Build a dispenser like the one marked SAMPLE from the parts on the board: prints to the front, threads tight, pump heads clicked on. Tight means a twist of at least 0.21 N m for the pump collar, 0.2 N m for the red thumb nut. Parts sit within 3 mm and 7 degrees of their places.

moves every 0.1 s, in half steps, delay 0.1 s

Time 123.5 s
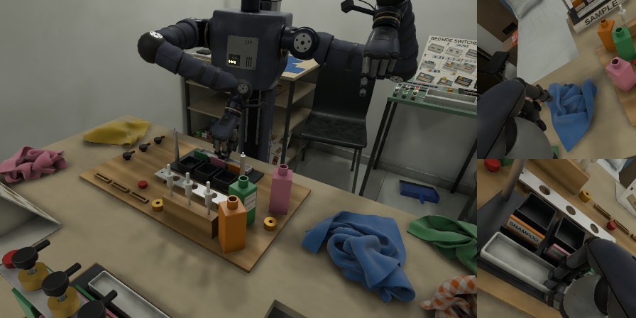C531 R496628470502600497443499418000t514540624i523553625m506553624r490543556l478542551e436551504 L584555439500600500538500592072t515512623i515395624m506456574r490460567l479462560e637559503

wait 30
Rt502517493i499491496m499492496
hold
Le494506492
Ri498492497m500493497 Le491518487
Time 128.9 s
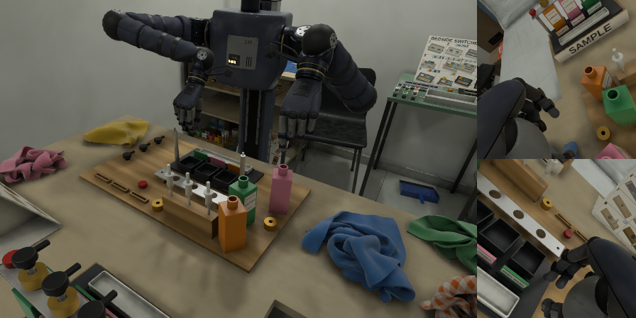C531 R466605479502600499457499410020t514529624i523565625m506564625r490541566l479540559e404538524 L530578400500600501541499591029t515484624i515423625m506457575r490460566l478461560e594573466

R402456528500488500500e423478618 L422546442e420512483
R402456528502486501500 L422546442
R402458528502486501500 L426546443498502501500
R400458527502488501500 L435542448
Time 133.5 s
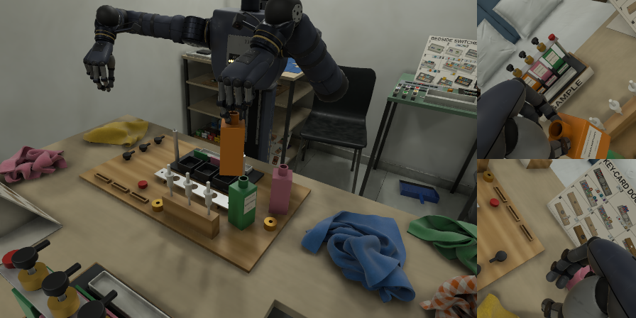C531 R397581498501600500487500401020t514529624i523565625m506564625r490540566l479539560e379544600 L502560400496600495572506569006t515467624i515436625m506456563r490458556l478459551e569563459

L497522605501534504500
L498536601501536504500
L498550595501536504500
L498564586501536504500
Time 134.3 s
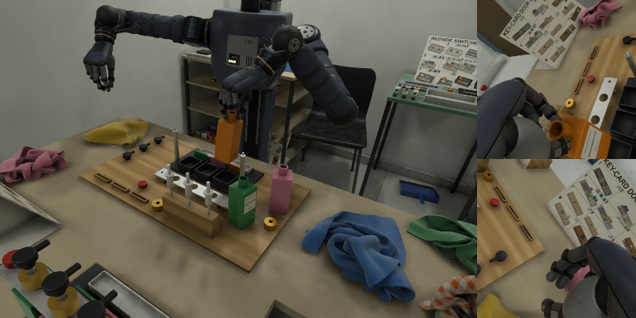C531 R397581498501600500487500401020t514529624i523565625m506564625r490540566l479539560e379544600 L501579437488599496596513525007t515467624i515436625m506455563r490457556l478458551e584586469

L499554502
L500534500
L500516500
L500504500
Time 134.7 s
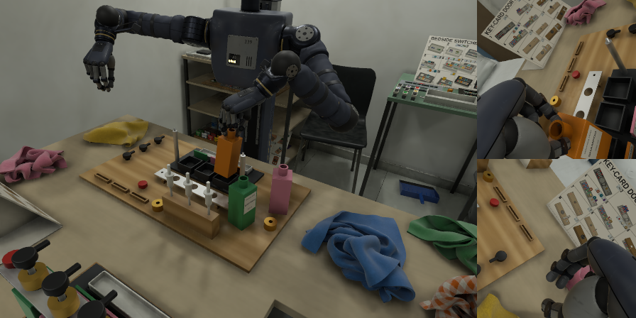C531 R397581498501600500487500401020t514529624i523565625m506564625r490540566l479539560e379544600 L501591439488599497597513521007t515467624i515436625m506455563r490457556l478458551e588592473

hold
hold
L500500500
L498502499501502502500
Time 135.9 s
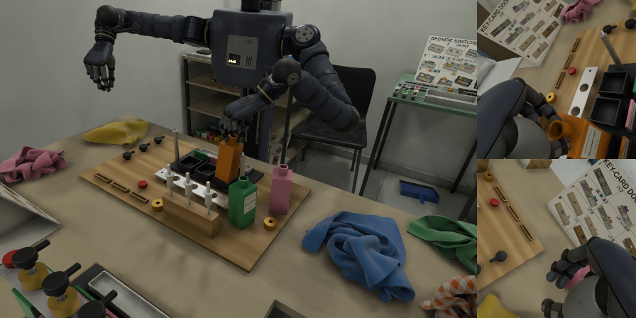C531 R397581498500600500487500401020t514529624i523565625m506564625r490540566l479539560e379544600 L502595439488599497597513520007t515467624i515436625m506455563r490457556l478458551e589594475

L480520497504500486500
L482520497502500486500
L488512497
hold
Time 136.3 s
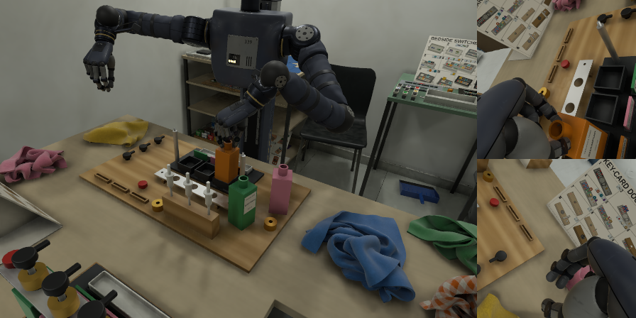C531 R397581498500600500487500401020t514529624i523565625m506564625r490540566l479539560e379544600 L499599438497600500598503520007t515467624i515436625m506455563r490457556l478458551e583593472

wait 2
Lt503472488i505527489
Lt501490497i502510497
L500498500t500501500i500499500
L500494500t500502500i500498500
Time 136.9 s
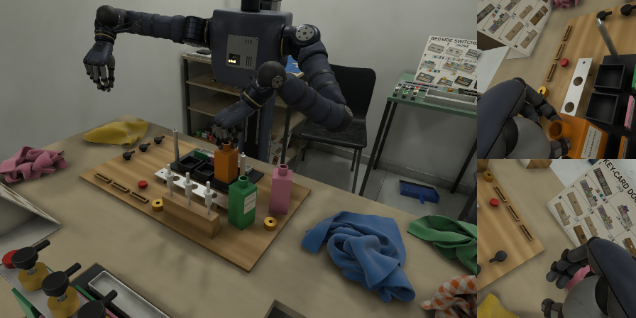C531 R397581498501600500487500401020t514529624i523565625m506564625r490540566l479539560e379544600 L498600438499600500598501520007t515468624i515436625m506455563r490457556l478458551e583592472

L500486500t500503500i500497500
L502476501t500503500i500497500
L512466495500498500500t500514500i500488500m500501505r500502504l500501503
L525460484500496500500i500490500m500502507r500501504
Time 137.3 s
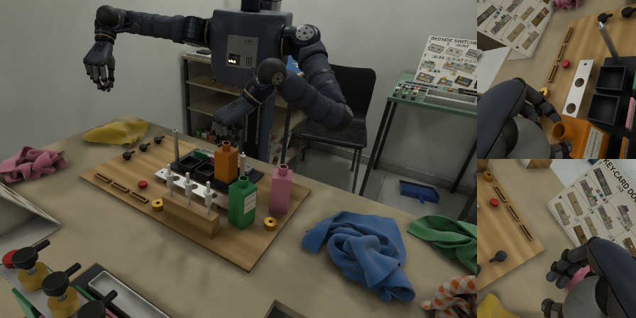C531 R397581498501600500487500401020t514529624i523565625m506564625r490540566l479539560e379544600 L498597438499600500598501520013t515471624i515432625m506455563r490457556l478458551e582591471

L548462465500492500500t500509500i500495500m500501507r500502507l501502506
L568472452501490498500m500500506r500501505l501501503
L581488445501490498500r500500504
L583496443500490500500r500500502l500500502
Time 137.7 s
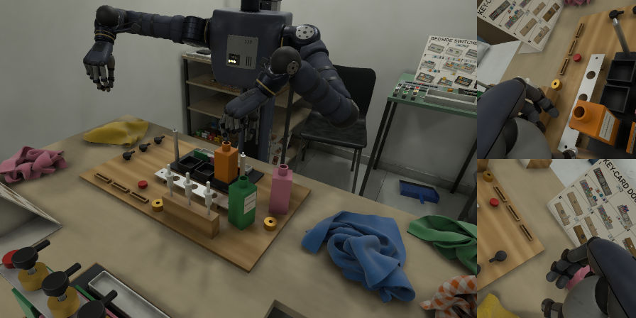C531 R397581498501600500487500401020t514529624i523565625m506564625r490540566l479539560e379544600 L507590432499600500597501525028t515483624i515423625m506457571r490460563l479461556e587587470

L581506443500490500500i500499500m500500501r500500502
L579512444501492498500
L570518452501492498500r500500501l500500502
L558520459500492500500
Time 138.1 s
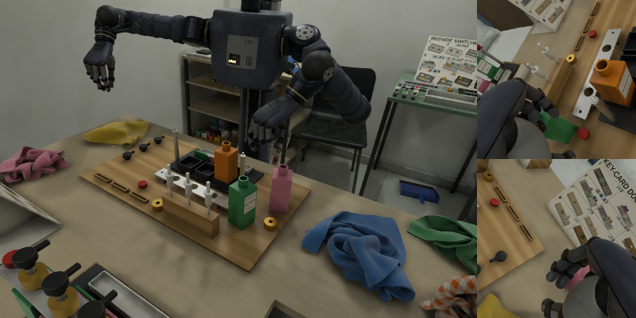C531 R397581498501600500487500401020t514529624i523565625m506564625r490540566l479539560e379544600 L522590421499600500595501531029t515484624i515423625m506457574r490460565l478461558e596584472

L541518471500494500500
L525516484
L510510492
L503504497
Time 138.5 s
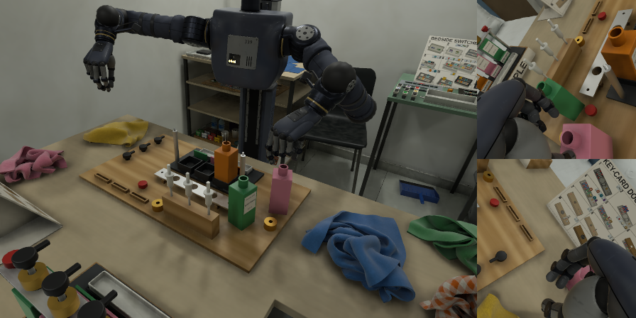C531 R397581498501600500487500401020t514529624i523565625m506564625r490540566l479539560e379544600 L534595413499600500593500536029t515484624i515423625m506457574r490460566l478461559e600584474

hold
hold
L499510502500498500500t500495500i500504500
L499522502
L500528500t500495500i500504500
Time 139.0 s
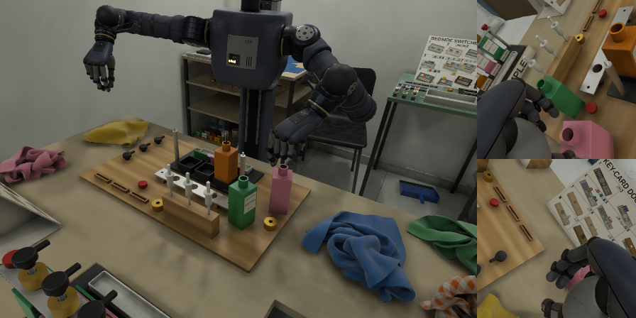C531 R397581498501600500487500401020t514529624i523565625m506564625r490540566l479539560e379544600 L534595412500600500593500536029t515484624i515423625m506457574r490460566l478461559e600584474

L500526500t500496500i500504500
L500518500t500496500i500504500
L500512500t500496500i500504500
L500506500t500496500i500504500
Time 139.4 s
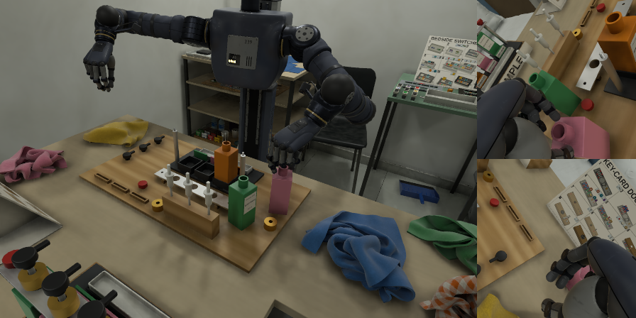C531 R397581498501600500487500401020t514529624i523565625m506564625r490540566l479539560e379544600 L534601413500600500593500536019t515477624i515429625m506457574r490460566l478461559e600586476

Lt500496500i500504500
Lt500496500i500504500
Lt500496500i500504500
Lt500496500i500504500
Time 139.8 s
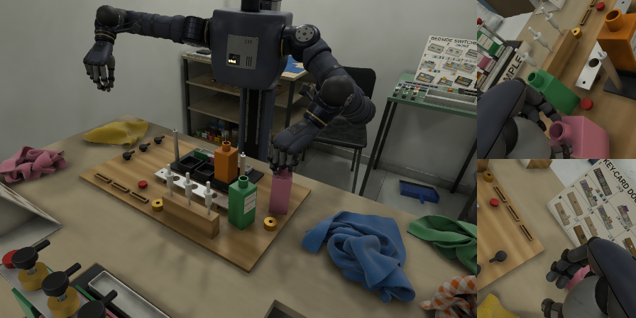C531 R397581498501600500487500401020t514529624i523565625m506564625r490540566l479539560e379544600 L534602413500600500593500536012t515472624i515433625m506457574r490460566l478461559e600587476

Lt500500499i499500500
Lt501487496i502512496m500500499r500500499l501500499
Lt502475491i504524491m500500497r500500497l501500497
L500498500t504467486i506532485
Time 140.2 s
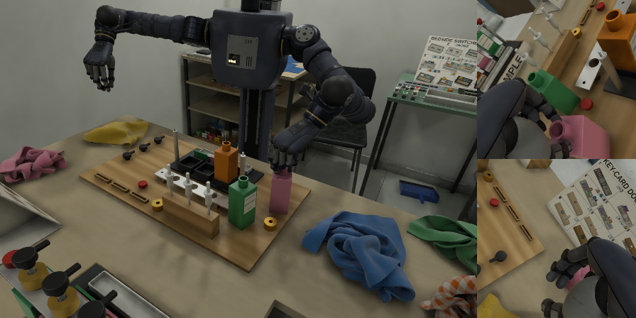C531 R397581498501600500487500401020t514529624i523565625m506564625r490540566l479539560e379544600 L534602413500600500593500536009t515470624i515435625m506457574r490460566l479461559e600587476

L499490502m500500497r500500497l501500497
L499476502498504499500t503475490i504524490m500500497r500500497
L497460503499516498500t502483495i503517495m500500497r500500497l500500498
L495446505499530498500t502485495i503516495m500500497r500500497l500500498
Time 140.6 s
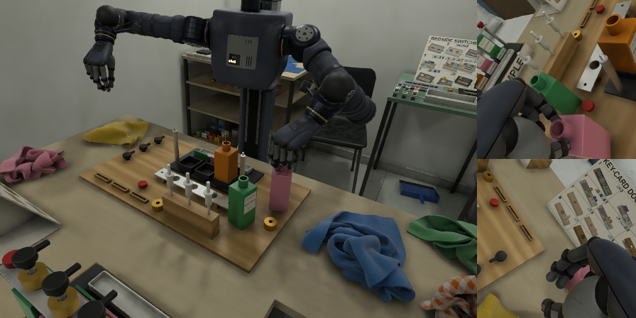C531 R397581498500600500487500401020t514529624i523565625m506564625r490540566l479539560e379544600 L534600413500600500593500535006t515468624i515437625m507457570r490460562l479461556e600586475

L485428509498546499500m500500497r500500497l500500498
L479414515498556499500m500500497l500499498
L472410522498560499500
L464414526496562499500m500499498r499499498l500499498e456430462
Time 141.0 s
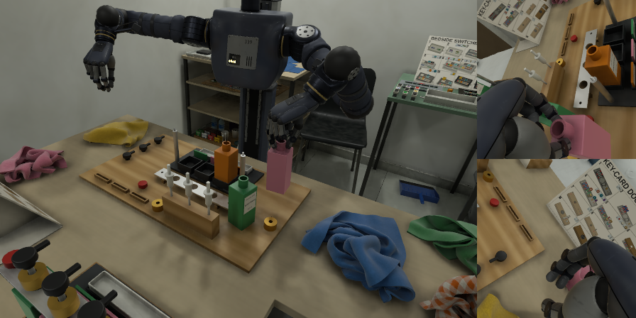C531 R397581498500600500487500401020t514529624i523565625m506564625r490540566l479539560e379544600 L531583415500600498600500500007t515469624i516436625m507457565r491460558l479460553e594578468

L455420532496562499500t502481494i503520493m500499498e465420468
L451426537498560499500t501483494i502519493r500499499l500499499e465418474
L443436545498560501500t502479492i503522491m500499499r500498499e462424480
L436446547498560501500t503475490i504525489e457428484
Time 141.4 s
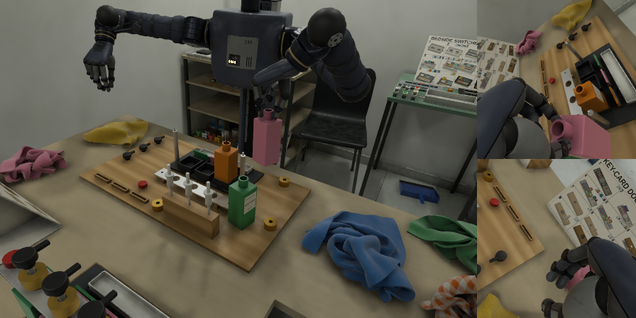C531 R397581498500600500487500401020t514529624i523565625m506564625r490540566l479539560e379544600 L521567422499600495590499456008t515469624i515437625m507456563r490459556l478459551e585562461

L431460550498560501500t503471488i505528487e450436487
Re500498500 L428470554498560501500t504468486i506531485e444442492
L426484555498560501500t504465483i506534482e441448495
L424498554499560504500e438454498
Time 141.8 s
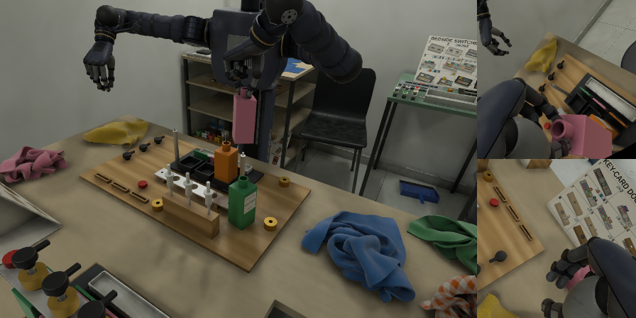C531 R397581498500600500487500401020t514529624i523565625m506564625r490540566l479539560e379544600 L506559433496600494561498421007t515468624i516437625m507455563r490458556l478458551e574548458

L426516555499560504500e440460501
L431534552499560504500t505476487i504522488r500499500e437472502
L441554543499560504500t506476488e435496502
L461554529499550502500t502505505i498491505m499502512r500502510l501502509e453506504
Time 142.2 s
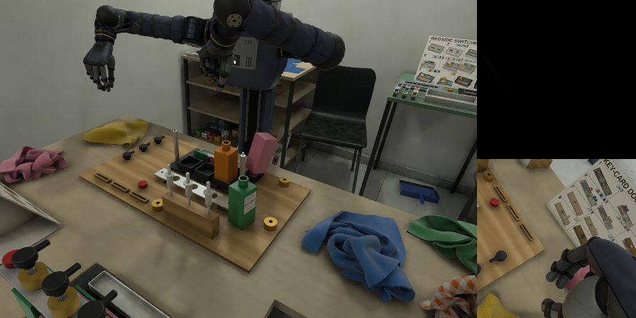C531 R397581499500600500487500401020t514529624i523565625m506564625r490540566l479539560e379544600 L490563445491600496521498402000t513457620i518449621m507455563r490457556l478458551e561540458

L484532512t501504504i498493504r500503510e479504503
Re502492501 Lt501501503i499496503
L502498499499500502500t501497501i500502501m500499502
Li500504500
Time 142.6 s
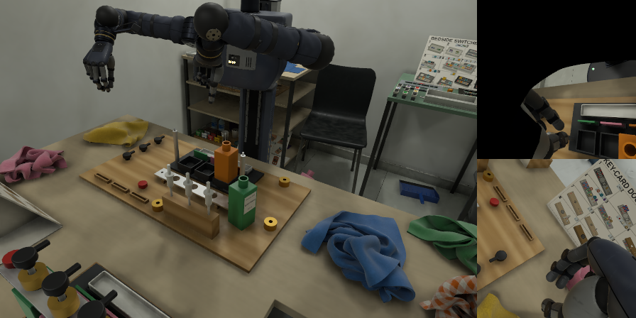C531 R397581498501600500487500401020t514529624i523565625m506564625r490540566l479539560e379544600 L487569447490599497505498400000t515460624i516443626m506457574r490460566l479461560e555540459

Lt500498500i500505500
Lt501489496i502511496m500500499r500500499l500500499
Lt503474488i505525487m500500497r500500497l500500497
Lt503476490i505523489
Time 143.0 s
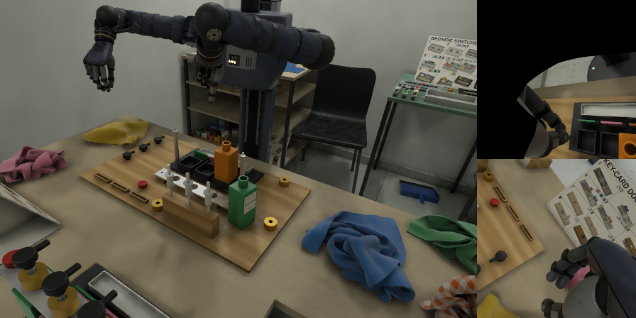C531 R397581498501600500487500401020t514529624i523565625m506564625r490540566l479539560e380543600 L487569447490599497504497400000t515457625i516447626m506456574r490460566l479461560e555540459

Lt502487495i503513495m500500497r500500497l501500497
Lt501496498i501504499m500500497r500500497l501499498
Lt501498498i501503499m500500497r500500497l501500498
Lt500498498i499503499m500500497r500499497l500500498
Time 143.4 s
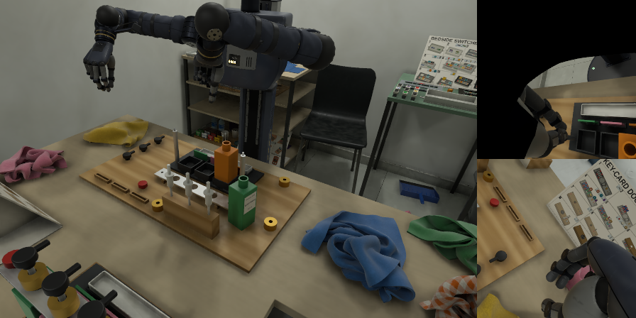C531 R397581498501600500487500401020t514529624i523565625m506564625r490540566l479539560e380543600 L487569447490599497504497400000t515457624i518446626m506456569r490460561l479460556e555540459

Li500503499r500499499l500499498
Ll500499499
hold
Lm500500501l500500501
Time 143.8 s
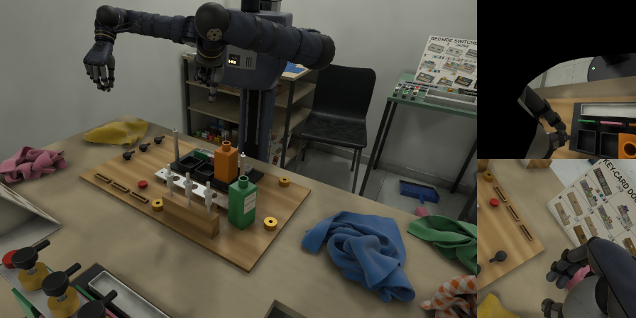C531 R397581498501600500487500401020t514529624i523565625m506564625r490540566l479539560e380543600 L487569447490599497504497400000t514458623i517446626m506456567r490459560l479459554e555540459

hold
R500498506 L506500502500496500500t500498499i500502499r499500501
R496492524502502501500 L525496509498486499500t500510502i499490502m500500502r500500502l500500501
R492486547504502499500 L549494517496472499500t500528502i498474502m500500505r500499503l501502503
R488484576504504499500 L580498525495456497500t501535500i499468500m500500505r500500504l500501504
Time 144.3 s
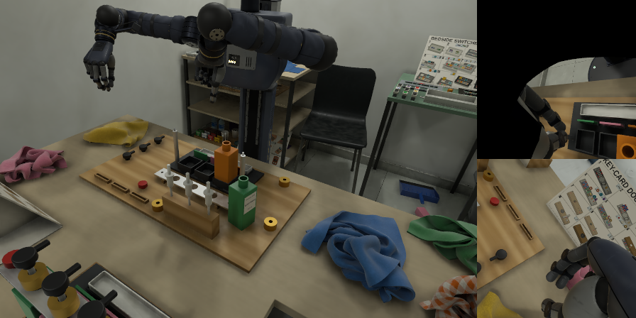C531 R396580500500600501486501401020t514529624i523565625m506564625r490540566l479539560e380544602 L489569447490599496509497400000t514460624i517444626m506456568r490459561l479459555e559540458

R485486597506504500500 L599504532495444497500i499476498m500501503r500500503l500500502e649504516
R485490606508504500500 L604508536495440497500m500500502l500500502
R483492605509504498500 L604510536495440495500i500496499r500500502
R481494603509504498500 L601512533498440493500r500501501
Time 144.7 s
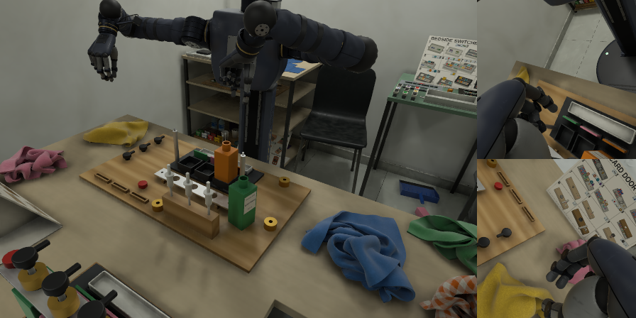C531 R393578519501600504483505402020t514529624i523565625m506564625r490540566l479539560e384553616 L508570453496599488545492411044t515493624i515412626m506457574r490459565l479460558e587542461

R479496602509504498500 L600512530498440493500i500501500r500501501
R481496603509504498500e543554550 L602514531498440493500t500500501
R481496605509506498500e546554547 L601516533498442493500t500499501
R481498605509506498500e546548539 L602516531500442492500i500501500
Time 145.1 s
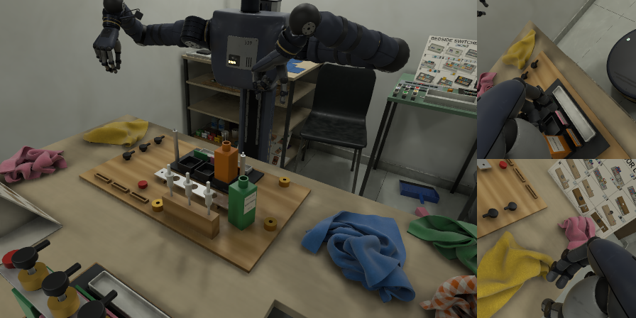C531 R389577541503600509480510403020t514529624i523565625m506564625r490540566l479539560e393565630 L530572460506599486578486439046t515495624i515412626m506456574r490460566l479461559e614544475

R481500605511504499500e547536541 L600516530500440492500
R481500603511504499500e553514551 L600516528500440492500
R479502602509504498500e564490564 L602518529503440490500
R481502605509504498500e571474568 L602518529503442490500
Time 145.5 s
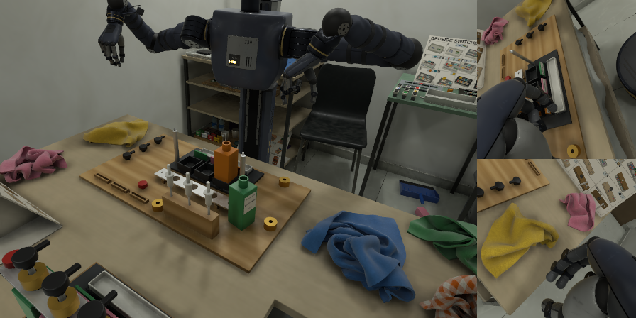C531 R386576563504599515476516404020t514529624i523565625m506564625r490540566l479539560e404573640 L552576466517598490596481478044t515494625i515413626m506456574r490460566l479461559e634547496

R481502605509504498500e574470565 L600518528502442492500
R479502602509506498500e567478551 L600518528504440493500
R480506598509506498500e564478541 L600520528506440493500
R483508587507504498500e555484533 L600520528506442493500
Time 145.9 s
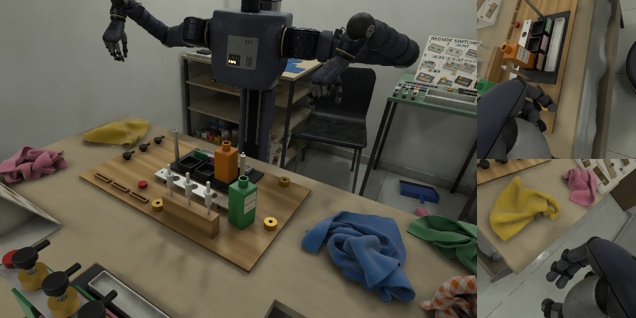C531 R382577583506598520474520406020t514529624i523565625m506564625r490540566l479539560e420568653 L571580472523597500596477516044t515494625i515413626m506456574r490460566l479461559e644552521

R486508571506502500500e538494520 L603522527506442493500
R489510551504502499500e524504510 L603522527506440493500
R494510531504502499500e517506506 L597522525508442494500
R496506514 L585522522508450494500
